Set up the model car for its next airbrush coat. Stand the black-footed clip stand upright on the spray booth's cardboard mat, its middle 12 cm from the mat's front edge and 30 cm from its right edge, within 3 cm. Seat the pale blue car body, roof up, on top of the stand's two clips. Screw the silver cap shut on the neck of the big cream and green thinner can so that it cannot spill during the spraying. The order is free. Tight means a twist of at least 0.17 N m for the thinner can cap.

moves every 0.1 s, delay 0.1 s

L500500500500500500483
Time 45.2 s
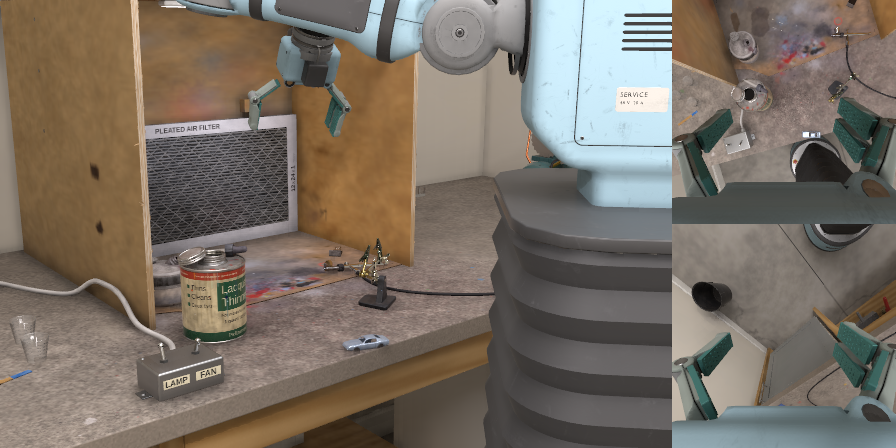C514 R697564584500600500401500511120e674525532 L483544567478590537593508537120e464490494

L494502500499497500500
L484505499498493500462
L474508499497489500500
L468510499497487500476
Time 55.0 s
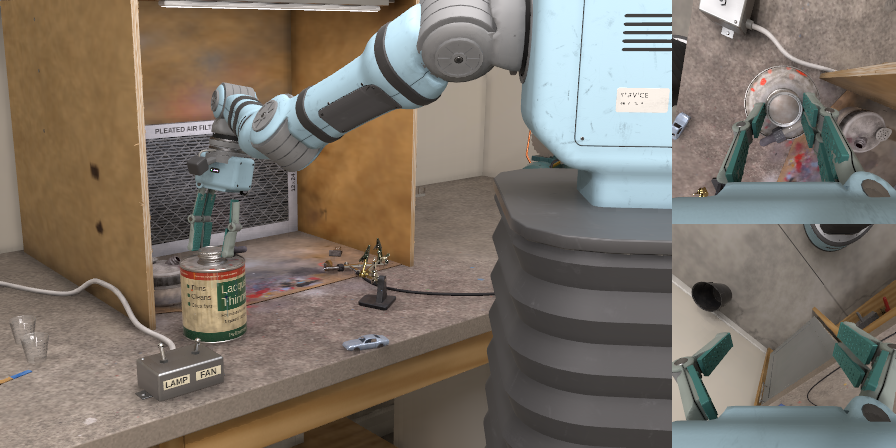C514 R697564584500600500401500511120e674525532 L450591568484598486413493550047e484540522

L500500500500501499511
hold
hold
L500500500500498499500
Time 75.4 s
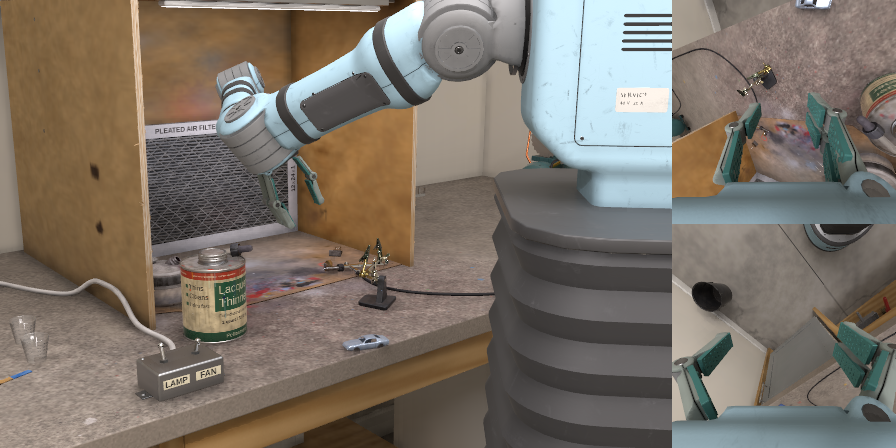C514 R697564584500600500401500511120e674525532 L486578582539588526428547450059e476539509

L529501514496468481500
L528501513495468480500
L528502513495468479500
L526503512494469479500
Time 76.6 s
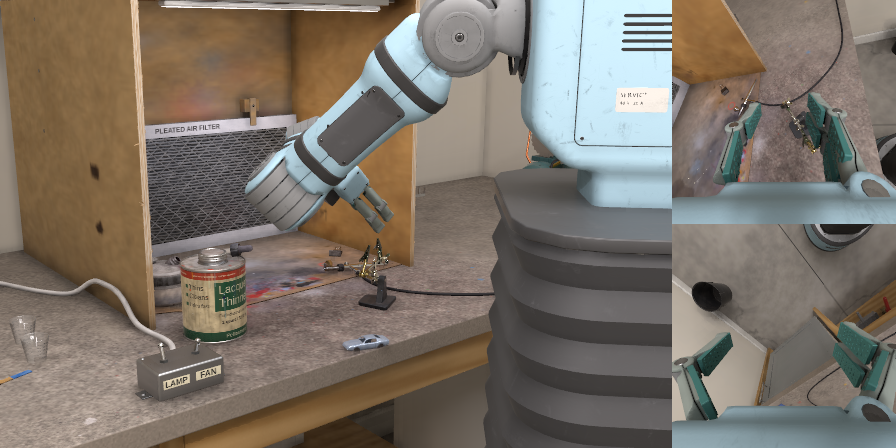C514 R697564584500600500401500511120e674525532 L515585599541562567570526433059e486557501

L511508513496472479500
L507504507498483487500
L503501502500493495500
hold
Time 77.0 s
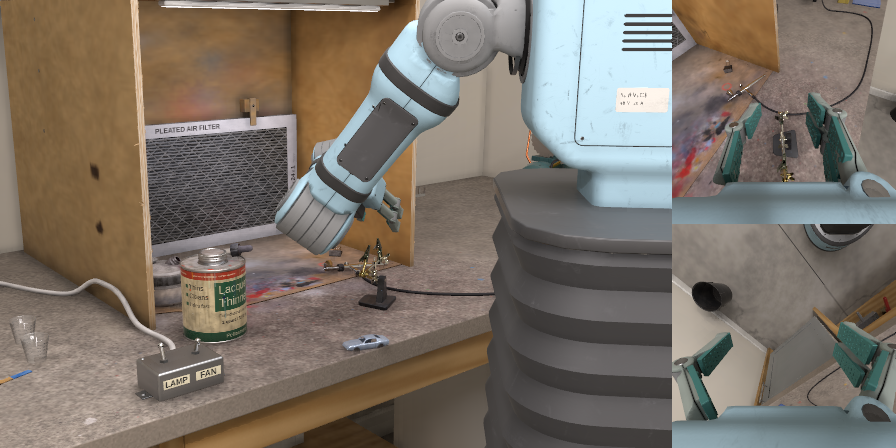C514 R697564584500600500401500511120e674525532 L519588604532556576592501461059e494564501

hold
L500512500500499500500
L501526500500498500500
L501535500500497500500
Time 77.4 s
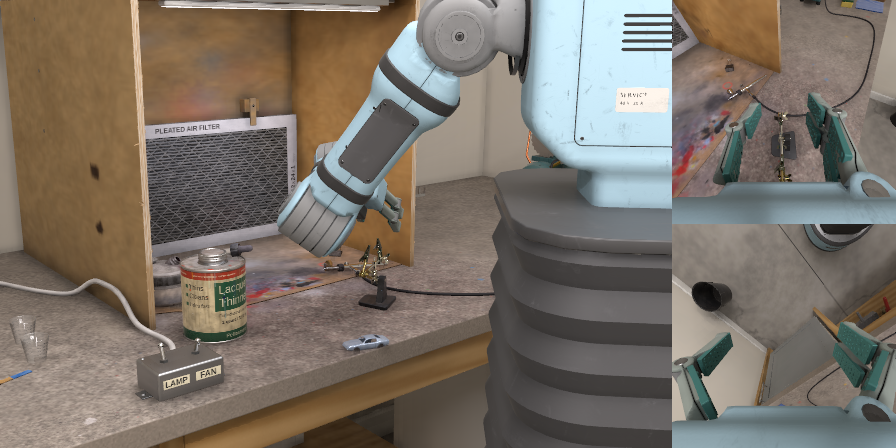C514 R697564584500600500401500511120e674525532 L519589604531556577593500463059e495565500

L501538500500497500494
L501538500
L500536499500499501485
L499530499
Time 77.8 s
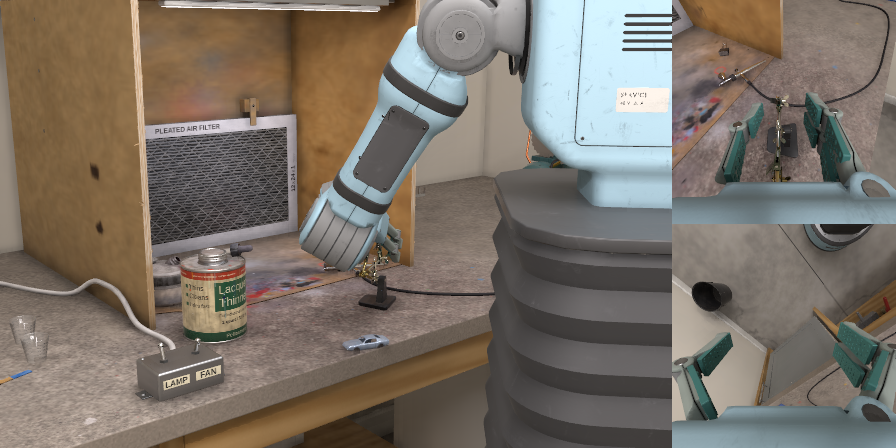C514 R697564584500600500401500511120e674525532 L520604604529556578594500466053e502569499

L500523499
L500513499
L500505499
hold
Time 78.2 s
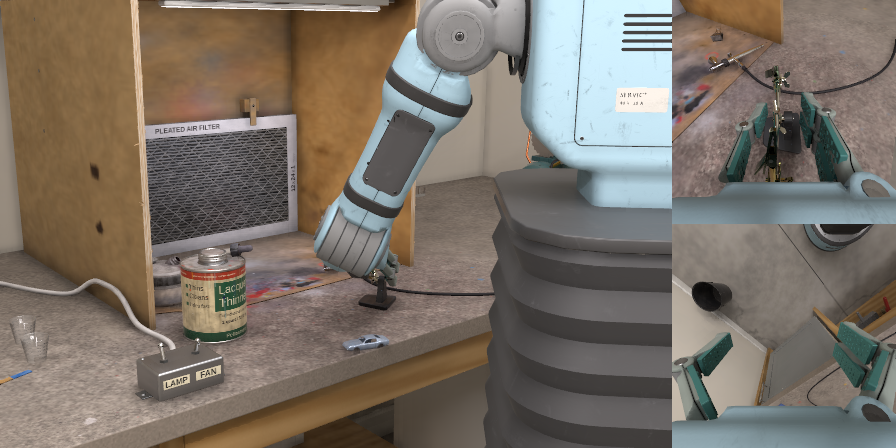C514 R697564584500600500401500511120e674525532 L520614604528556578594500466042e506571500

L500500500500500500467
hold
hold
hold
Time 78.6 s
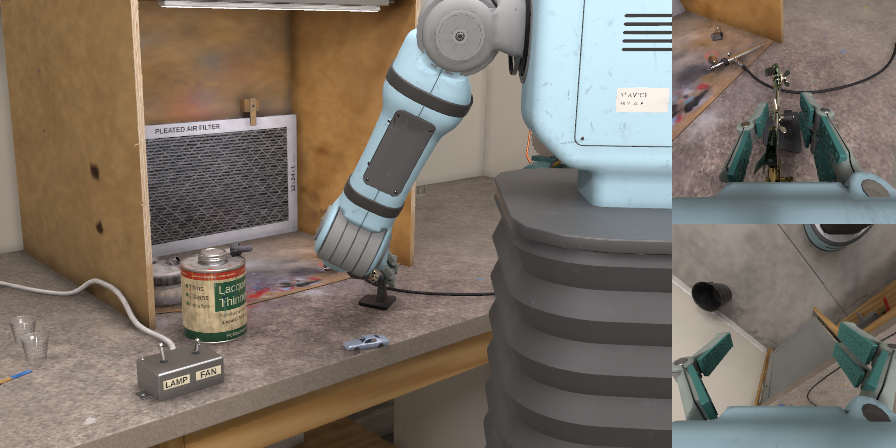C514 R697564584500600500401500511120e674525532 L520614604528556578594500466034e506571500

hold
hold
hold
hold
L499489500
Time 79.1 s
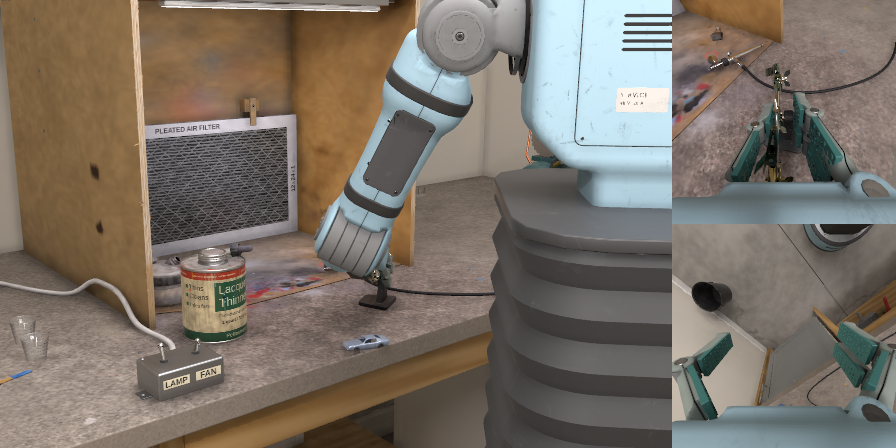C514 R697564584500600500401500511120e674525532 L520614604528556578594500466023e506571500

L497478502500499500500
L489471508499497500500
L479470514500494499500
L470470520500491500500
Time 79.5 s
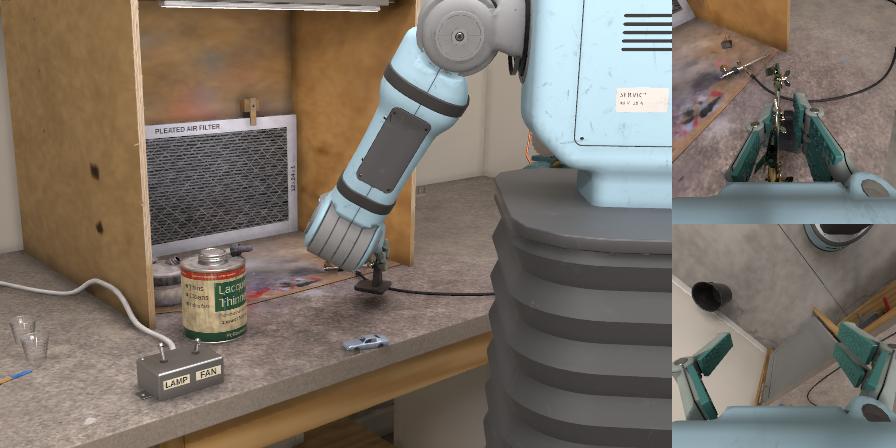C514 R697564584500600500401500511120e674525532 L517606606526557578595500469023e503569500

L464470524500489500500
L462471526499488500500
L461470527500488500500
L461471527500488501500
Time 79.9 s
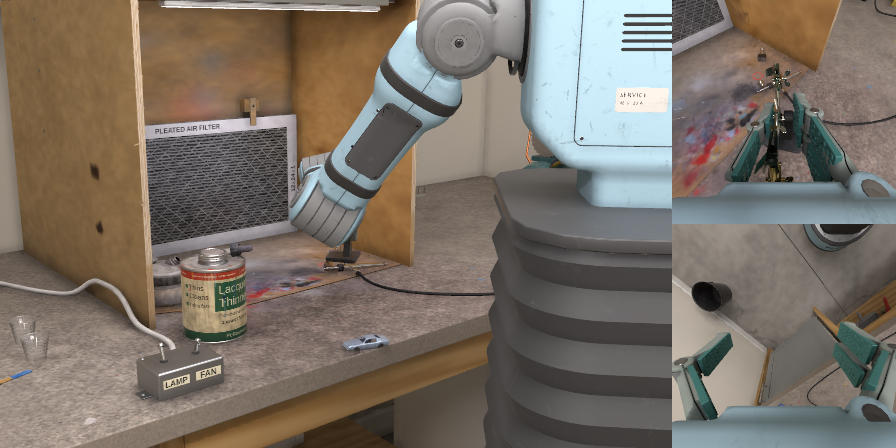C514 R697564584500600500401500511120e674525532 L502594616515558580599498483023e498563508

L461471527500488501500
L461470527500488501500
L461470525501488501500
L461469525501488501500
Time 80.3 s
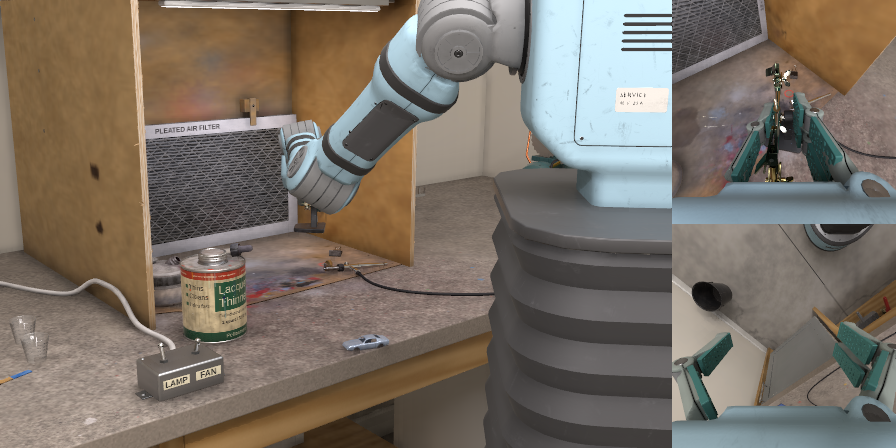C514 R697564584500600500401500511120e674525532 L485583627502558581600498499023e496555520

L463468523501488502500
L464465522501487502500
L466466520502487501500
L471469516502489501500
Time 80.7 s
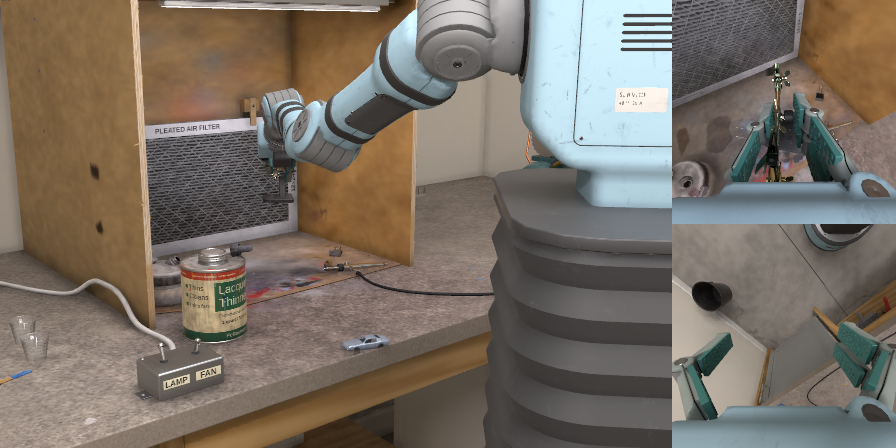C514 R697564584500600500401500511120e674525532 L470570637488557581599499515023e497543532

L480475511501492502500
L489485506501495501500
L496493502
hold
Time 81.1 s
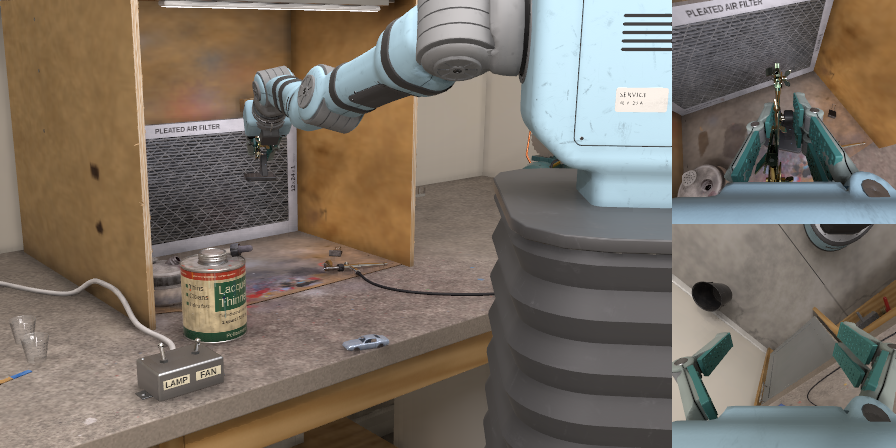C514 R697564584500600500401500511120e674525532 L462562641480556580597499525023e499530540

hold
hold
R500502499 L501502500
R501508499e500508500 L501507499e501508500
R501514499e500514500 L500512499e500516500
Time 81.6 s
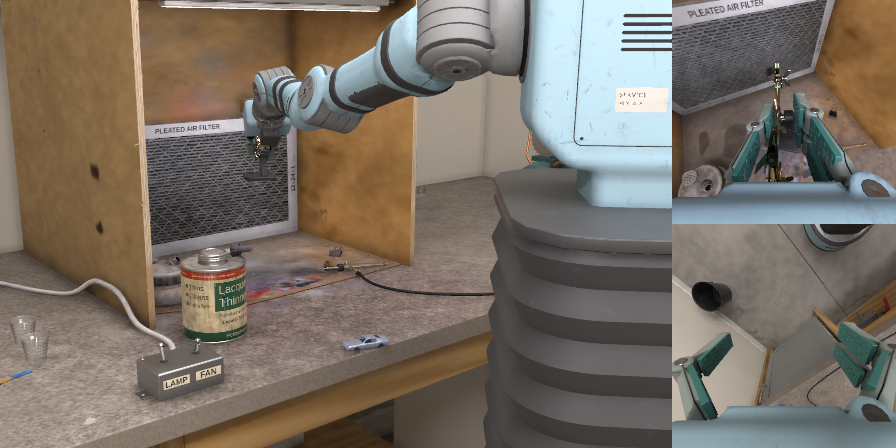C514 R697564584500600500401500511120e674526532 L462562641480556580597500525023e499530540

R500520499e500521500 L500519499e500522500
R500523500e500523500 L500522500e501522501
R500526500e500524499 L500525500e501521501
R500524499e500523500 L500523500e501521501
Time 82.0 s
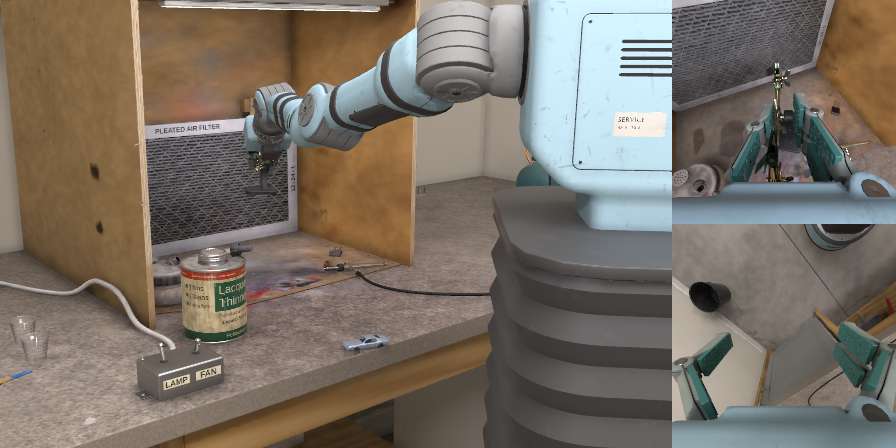C514 R697572584500600500401500511120e674533531 L462570641480556580597500525023e499538540

R500521499e500522500 L500521499e501522501
R501520499e500521500 L501519499e500522500
R501519499e500520500 L500518499e500521500
R500520499e500520500 L500519499e500521500
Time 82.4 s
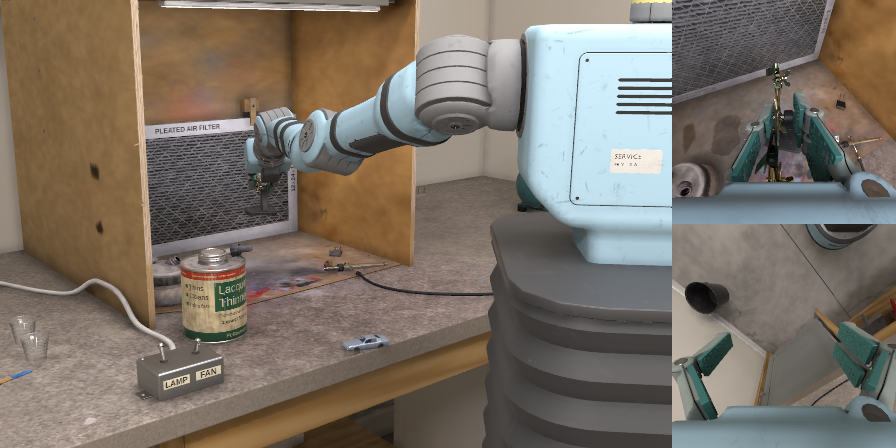C514 R697582584500600500401500511120e674543531 L462580641480556580597500525023e499547540

R500520500e500521500 L500519499e500521500
R500521500e500521500 L500519500e501521500
R500521499e500522500 L500520500e501522501
R500523499e500523500 L501522500e501523500
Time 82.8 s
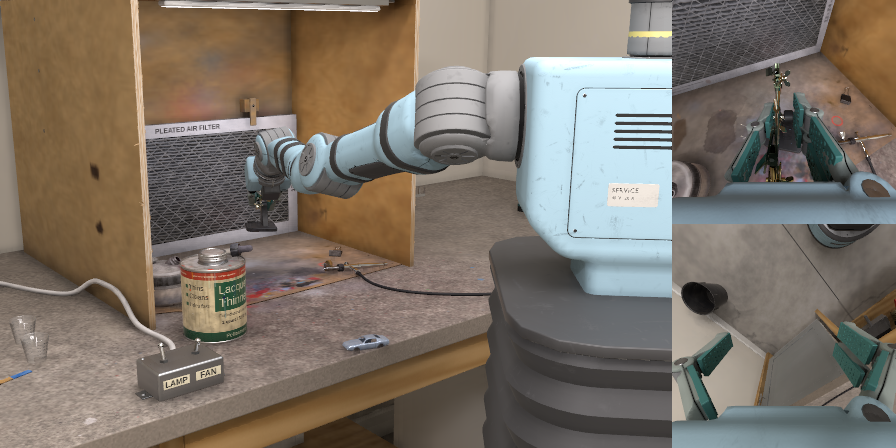C514 R697591584500600500401500511120e674551531 L462589641480556580597500525023e499556540

R501522499e500522500 L501521499e500523500
R501520500e500520500 L500519499e500521500
R500520499e500521500 L500519499e500521500
R500521499e500522500 L500520499e500521500
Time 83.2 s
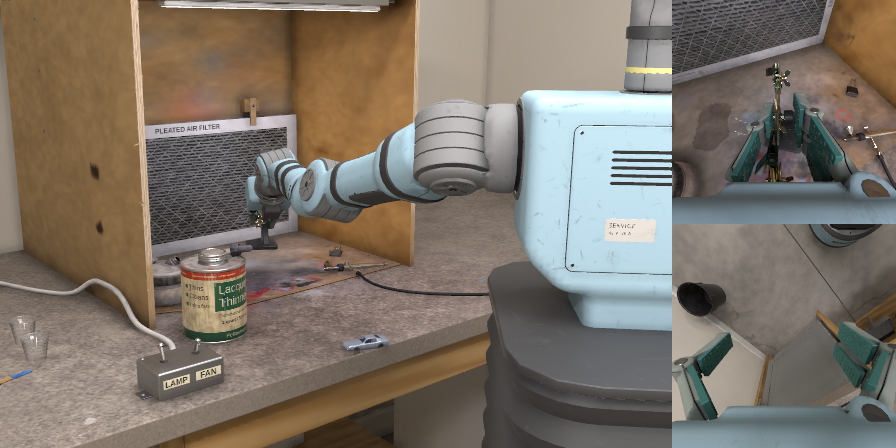C514 R697600584500600500401500511120e674561531 L462598641480556580597500525023e499565540

R500519500e500520500 L500519500e500521500
R501518500e500519501 L500518500e500522500
R500516499e500519501 L500514499e499522500
R500511499e500513500 L500509499e500515499
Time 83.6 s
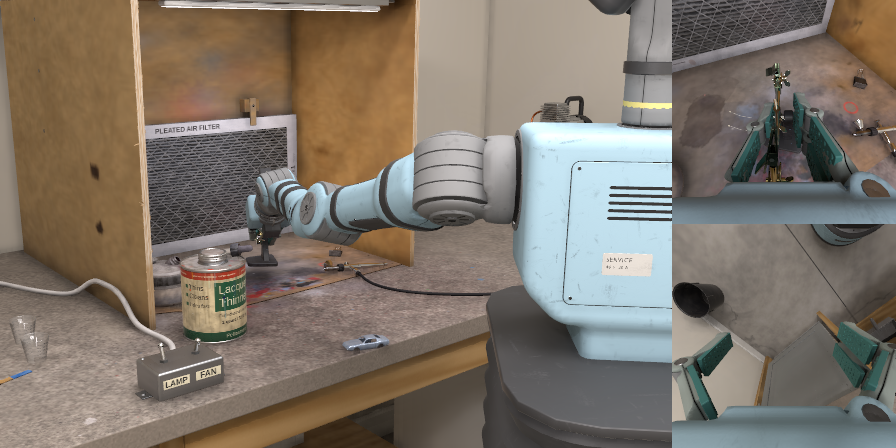C514 R697610584500600500401500511120e674572532 L462607641480556580597500525023e499576540

Le500506500
hold
hold
hold
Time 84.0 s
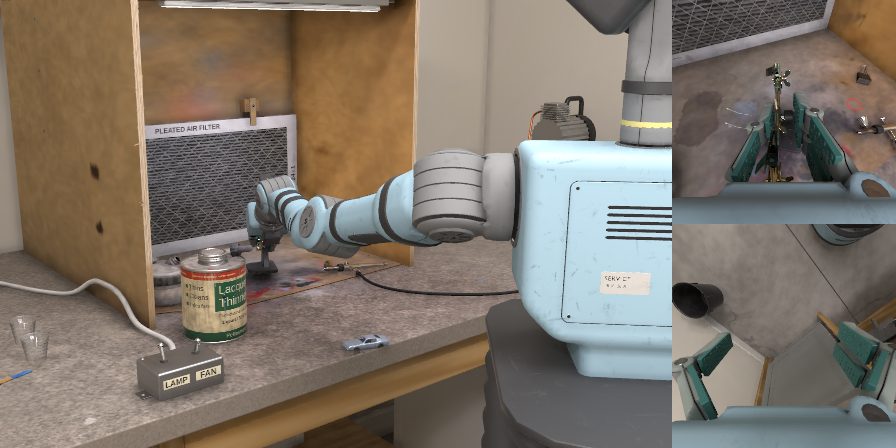C514 R697611584500600500401500511120e674573532 L462609641480556580597500525023e499578540

hold
L501506500
L501511499
L501512499
L501509499
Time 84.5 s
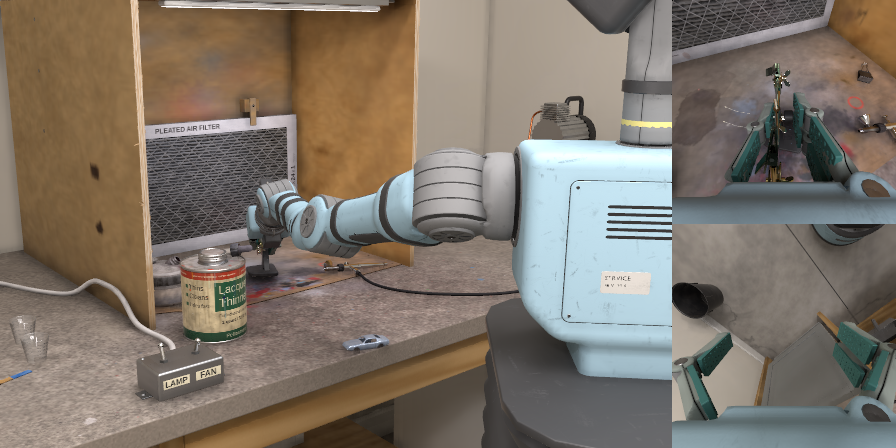C514 R697611584500600500401500511120e674573532 L462612641480556580597500525023e500578540

L500505500
L500503500500500500539
hold
hold
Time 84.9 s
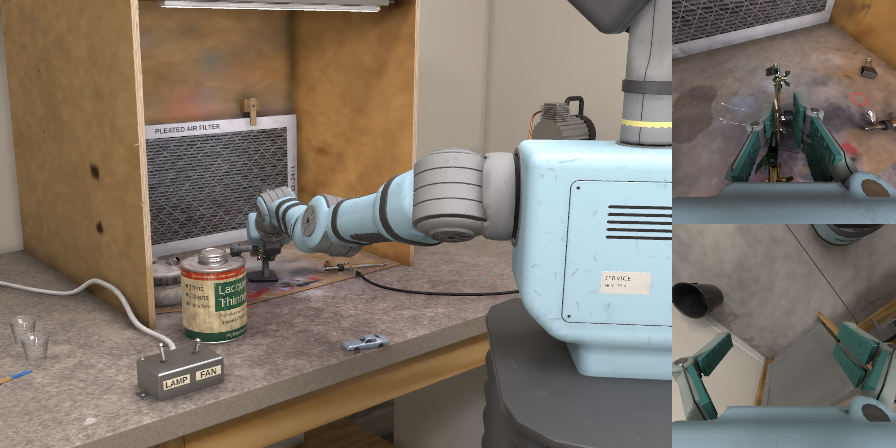C514 R697611584500600500401500511120e674573532 L462614641480556581597500525026e500577541

hold
hold
hold
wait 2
R500498500 L500498500
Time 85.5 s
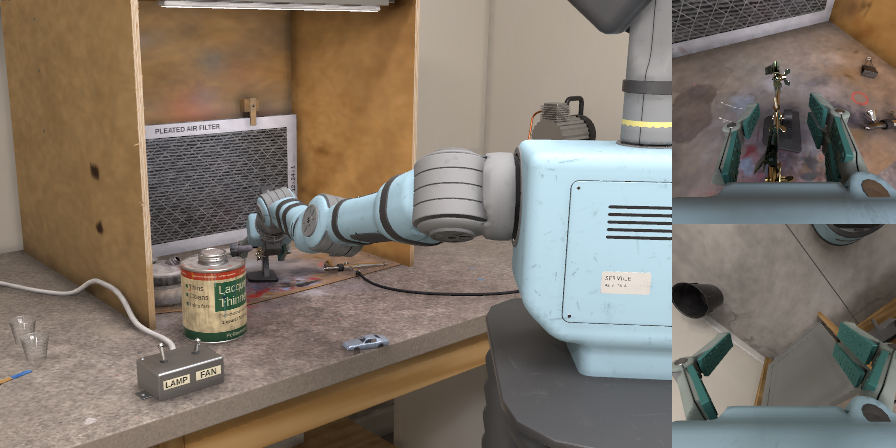C514 R697611584500600500401500511120e674573532 L462614641480556580597500525062e500577541

R500494500e500493500 L500494500e500495500
R500487500e500486500 L500487499e500488500
R500479500e500479500 L500479499e500481499
R500474499e500476500 L500474499e500480499
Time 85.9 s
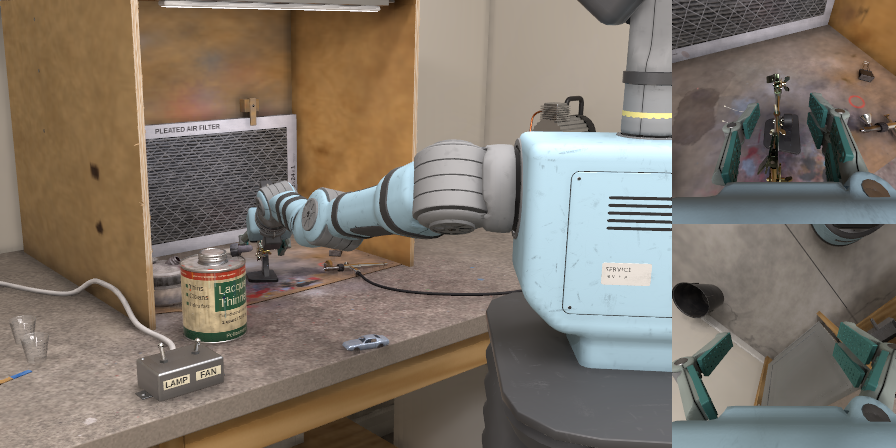C514 R697607584500600500401500511120e674570532 L462610641480556580597500525062e500575541

R500474499e500477500 L500474499e500480499
R501478499e500478500 L500477499e500480500
R500480500e500479500 L500480500e501479500
R500480500e500479500 L501480500e501479500
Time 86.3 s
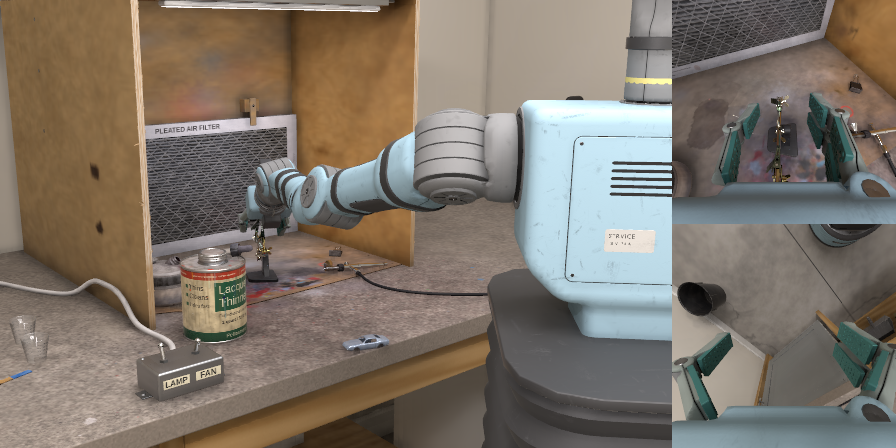C514 R697597584500600500401500511120e674560532 L462600641480556580597500525062e500566541

R500478500e500478500 L501478500e501479500
R500478500e500478500 L500478500e501478500
R500479499e500479500 L500479499e500479500
R500480499e500480500 L500479499e500479500
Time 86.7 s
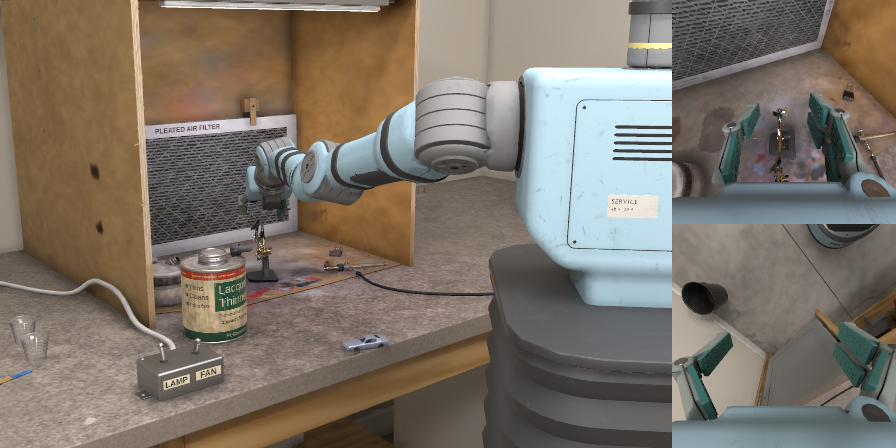C514 R697588584500600500401500511120e674551532 L462591641480556580597500525062e500557541

R500478500e500478500 L500477500e500477500
R500482500e500480500 L500482500e501478501
R500487500e500484499 L500487500e502480501
Le501488500
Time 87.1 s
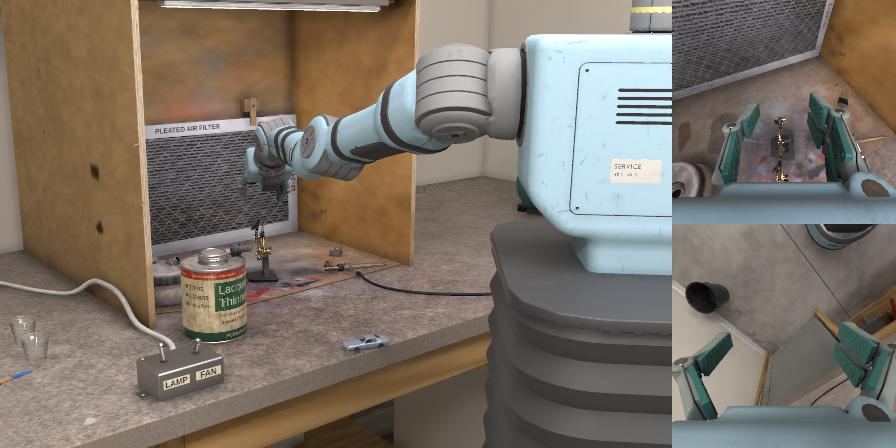C514 R697580584500600500401500511120e674542532 L462583641480556580597500525062e500548541

hold
R500500500
hold
hold
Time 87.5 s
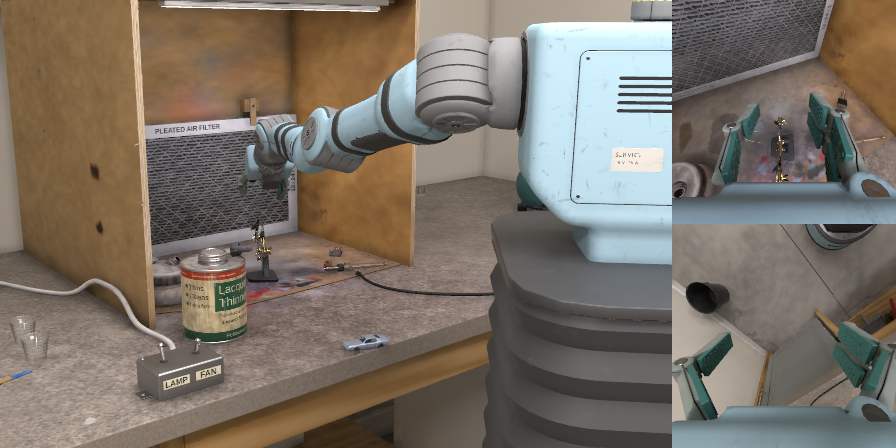C514 R697579584500600500401500511120e674540532 L462582641480556580597500525062e500545541

L494500494503508512500
L488502488506516523497
L488502483507520529500
L491500481507521530500
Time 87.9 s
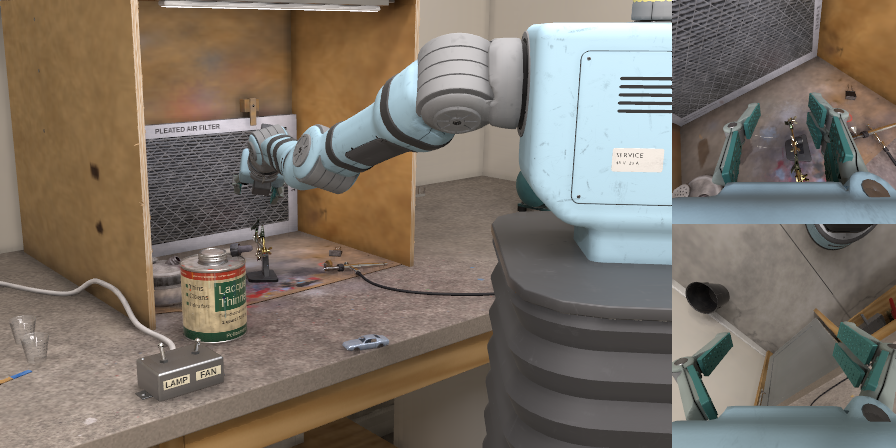C514 R697579584500600500401500511120e674540532 L460583638481548586597519511059e497552536

L497498479507521531500
L502497477507521531500
L507497475506521532500
L511497474505520532497
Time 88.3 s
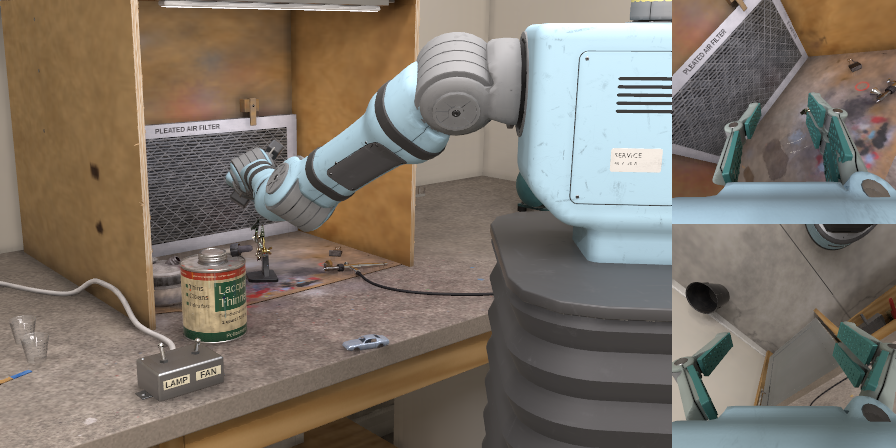C514 R697579584500600500401500511120e674540532 L459582629489533594579560488059e489561522

L515498473504520532500
L517499472502521532496
L520501472502521532500
L522503471501522532500
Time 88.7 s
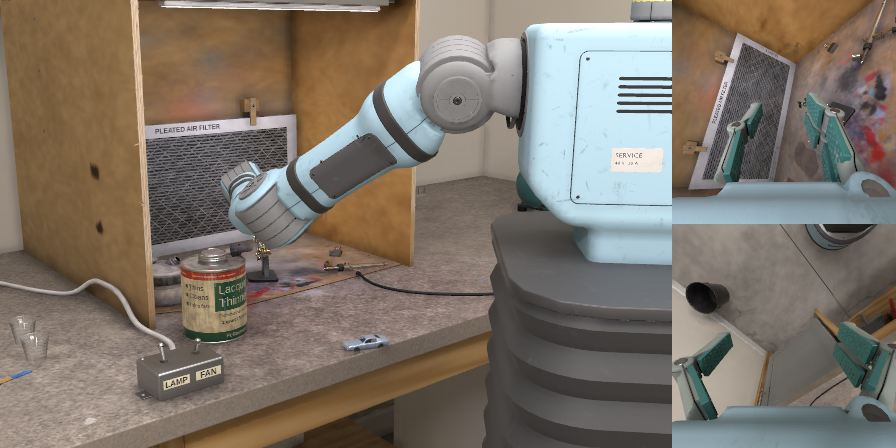C514 R697579584500600500401500511120e674540532 L464582618502527596538589474055e480563507

L524505472501522531500
L525507473501523530497
L525509472501524531500
L525510473501524530500
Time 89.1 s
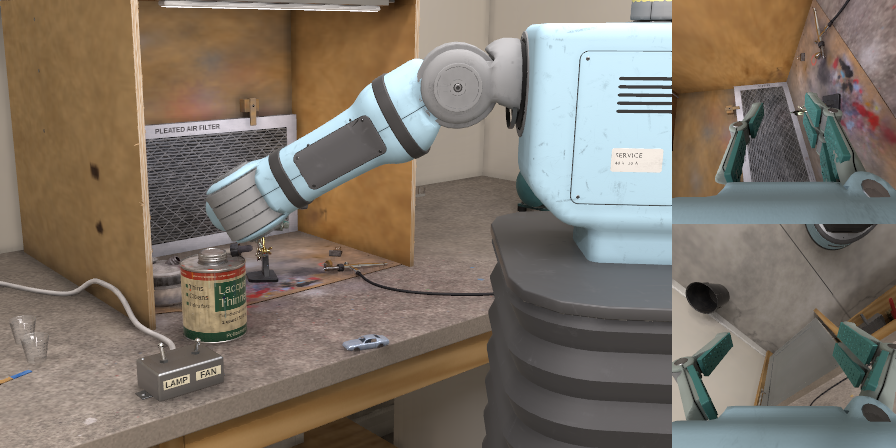C514 R697579584500600500401500511120e674540532 L474585606518530594487595472052e473558495

L525513473501524530500
L524514473502525530500
L524515472503526529500
L523515472503527528497
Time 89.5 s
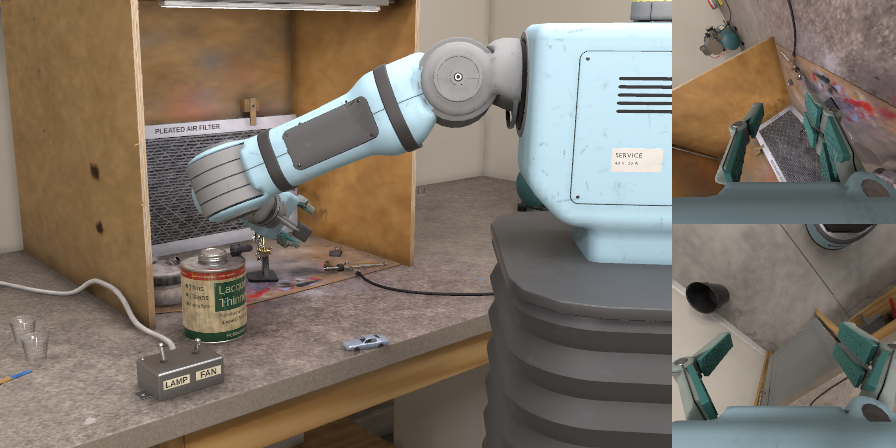C514 R697579584500600500401500511120e674540532 L484590595533540586441579486052e468551489

L522516470504528527500
L521516470506528526500
L521517469507529525500
L520518468508529525500
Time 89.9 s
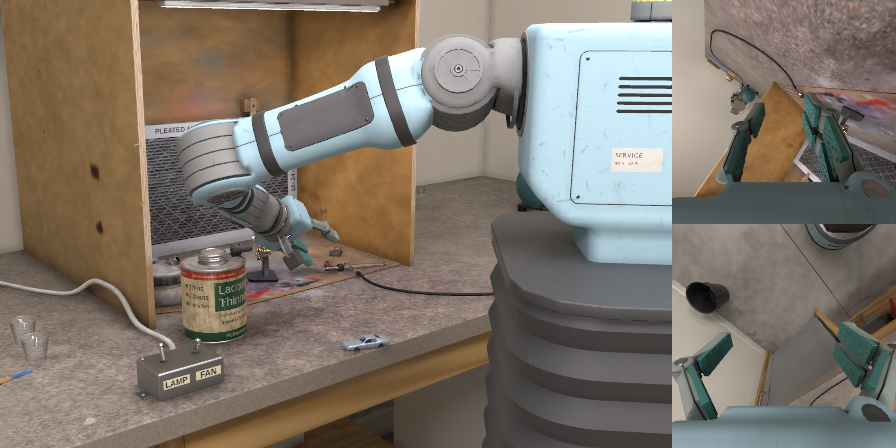C514 R697579584500600500401500511120e674540532 L493597583546549574416550519049e465544486

L519517468508529523500
L518518467509530522500
L518518466510531520500
L517519464511531519500
